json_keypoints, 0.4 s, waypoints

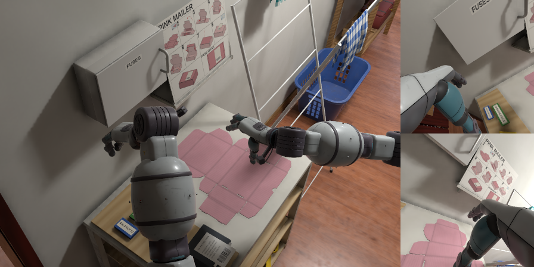R 679 -277 1022, 33 -14 -93, 87 -35 36, 119, tips 21 -14 152, 30 130 154, 6 130 155. L 826 96 1203, 0 0 -100, -100 0 0, 119, tips 22 14 152, 30 -130 154, 6 -130 154. Base. Camera 255 612 2094, 39 -57 -73, -83 -56 0
{"right": {"points": [639.7, -259.8, 1133.5, 619.0, -252.8, 996.5, 739.6, -300.8, 1046.5], "thumb": [21.3, -13.6, 151.9], "index": [29.9, 129.6, 153.6], "middle": [5.8, 130.3, 154.5]}, "left": {"points": [825.8, 96.1, 1322.9, 756.1, 96.0, 1203.0, 895.1, 95.8, 1202.7], "thumb": [21.6, 13.5, 151.9], "index": [29.9, -129.6, 153.6], "middle": [5.8, -130.1, 154.5]}, "base": [0.0, 0.0, 0.000]}

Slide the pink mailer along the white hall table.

{"right": {"points": [639.6, -260.9, 1132.8, 619.0, -253.4, 995.9, 739.5, -301.5, 1045.6], "thumb": [21.2, -13.5, 151.9], "index": [30.0, 129.5, 153.6], "middle": [5.7, 130.2, 154.5]}, "left": {"points": [826.2, 95.3, 1323.0, 756.5, 95.4, 1203.1, 895.5, 95.1, 1202.8]}, "base": [-6.5, -55.7, -0.010]}
